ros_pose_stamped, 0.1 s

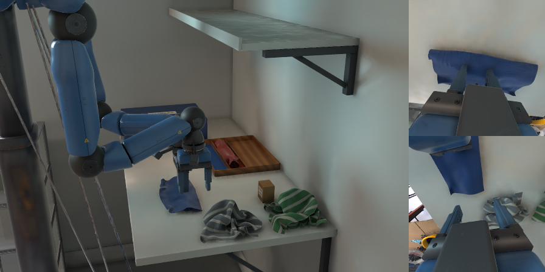R 385 -181 95, 0 0 -100, 100 -8 0, 74. L 387 -30 29, 0 0 -100, -8 -100 0, 44. Base. Camera 65 -1323 709, 28 89 -35, 95 -30 -1
right_pose: {position: {x: 0.3855, y: -0.1806, z: 0.0951}, orientation: {x: 0.735, y: 0.678, z: 0.000, w: 0.001}}
right_gripper: {position: 0.0740}
left_pose: {position: {x: 0.3868, y: -0.0296, z: 0.0288}, orientation: {x: 0.999, y: -0.039, z: 0.002, w: 0.002}}
left_gripper: {position: 0.0439}
base: {forward: 0.0000, left: 0.0000, turn_left: 0.000}

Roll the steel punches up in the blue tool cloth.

right_pose: {position: {x: 0.3859, y: -0.1806, z: 0.0950}, orientation: {x: 0.735, y: 0.678, z: 0.000, w: 0.000}}
left_pose: {position: {x: 0.3996, y: -0.0304, z: 0.0265}, orientation: {x: 0.999, y: -0.040, z: 0.000, w: 0.000}}
base: {forward: 0.0001, left: 0.0001, turn_left: 0.000}
